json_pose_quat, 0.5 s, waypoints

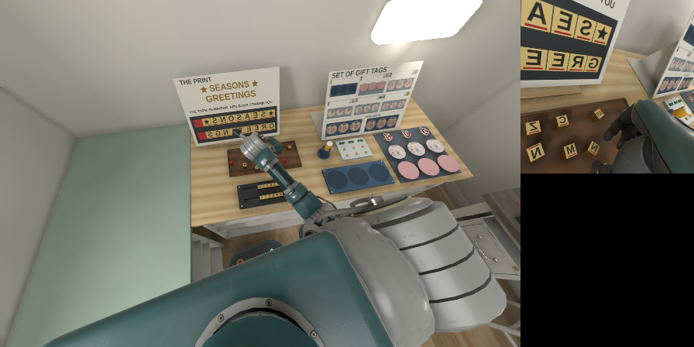R 489 -196 858, 1 1 -100, 51 -86 -1, 17, tips 15 24 125, 15 69 126, 7 43 73, -10 41 65, -22 39 59. Base. Head -20 64. Camera 111 -23 1521, 41 -15 -90, -34 -94 0
{"arm": {"position": [0.489, -0.196, 0.858], "rotation": [0.004, -0.965, -0.264, -0.004], "gripper": 0.017, "thumb": [0.015, 0.024, 0.125], "index": [0.015, 0.069, 0.126], "middle": [0.007, 0.043, 0.073], "ring": [-0.010, 0.041, 0.065], "little": [-0.022, 0.039, 0.059]}, "base": [0.000, 0.000, 0.000], "head": [-0.350, 1.118]}

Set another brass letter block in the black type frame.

{"arm": {"position": [0.496, -0.202, 0.849], "rotation": [-0.001, -0.970, -0.243, -0.003], "thumb": [0.016, 0.025, 0.125], "middle": [0.006, 0.043, 0.074], "ring": [-0.010, 0.040, 0.066], "little": [-0.021, 0.039, 0.059]}}
